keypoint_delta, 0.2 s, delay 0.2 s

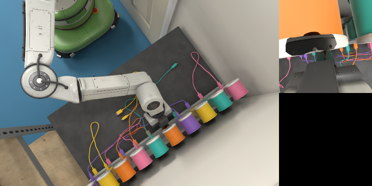R 102 988 -30, 29 86 -42, -82 0 -58, 10. Base. Camera 1124, 0 100 10, 100 0 0

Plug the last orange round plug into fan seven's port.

R498499502509500508491500495 B500500500
